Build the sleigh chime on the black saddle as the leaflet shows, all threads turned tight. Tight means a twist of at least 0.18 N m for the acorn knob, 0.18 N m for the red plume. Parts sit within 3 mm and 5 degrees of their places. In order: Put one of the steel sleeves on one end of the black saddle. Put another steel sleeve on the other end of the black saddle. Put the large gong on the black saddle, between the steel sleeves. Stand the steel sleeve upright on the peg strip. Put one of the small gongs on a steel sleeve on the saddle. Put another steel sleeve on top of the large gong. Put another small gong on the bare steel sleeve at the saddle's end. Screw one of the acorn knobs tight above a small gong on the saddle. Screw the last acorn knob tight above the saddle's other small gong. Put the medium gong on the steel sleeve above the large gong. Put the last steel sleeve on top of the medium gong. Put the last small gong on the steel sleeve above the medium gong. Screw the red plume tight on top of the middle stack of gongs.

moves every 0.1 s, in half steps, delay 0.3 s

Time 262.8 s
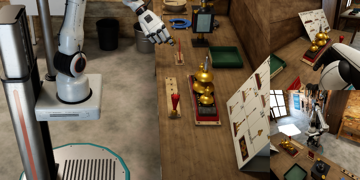C535 R538727686555583514527499404027t521533677i522600678m509561605r486557594l470555584e438628631

R493532604504482499500
R496530605504482499500
R502534605503480497500
R506536604503478497500
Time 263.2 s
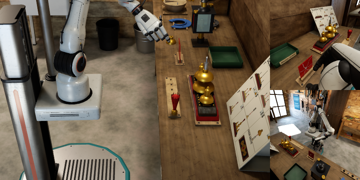C535 R535734709554581521537499407027t521533677i522600678m509561605r486557594l470555584e442634644

R513536597504478496500
R521532584504480496500
R523528563503484497500
R521522538501490499500
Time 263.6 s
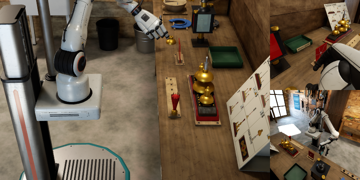C535 R536742732552580529550499413027t521533677i522600678m509561605r486557594l470555584e445642656

R514510515
hold
R500498497503498500500
hold
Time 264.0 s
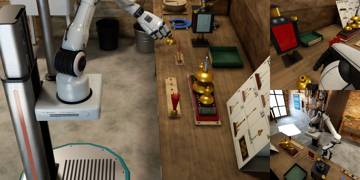C535 R540747744550579534557499418027t521533677i522600678m509561605r486557594l470555584e448649664

hold
hold
hold
R501496499
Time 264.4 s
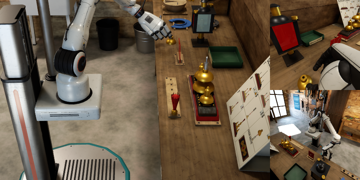C535 R540748745550579536558500418027t521533677i522600678m509561605r486557594l470555584e448649664

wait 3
R514512509t500505500i500496500
R530526518
R535532520t500505500i500495500
R528524518t500504500i500495500
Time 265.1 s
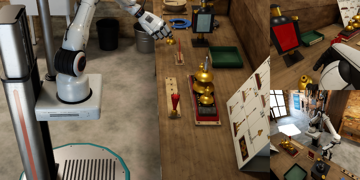C535 R540747745550579536558500418027t521533677i522600678m509561605r486557594l470555584e448649664

R517514512t500504500i500495500
R508506506t500504500i500495500
R503500500t500504500i500495500
Rt500504500i500495500
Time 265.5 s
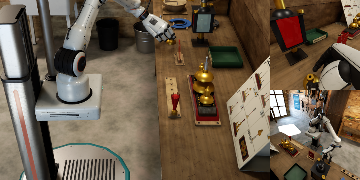C535 R547753749550579535558500418018t521539677i522595678m509561605r486557594l470555584e453656669

Rt500504500i500495500
R499496499t500499500i500495500
R499494499i500494500
R499494499t500506498i500495498m500500499r500500499
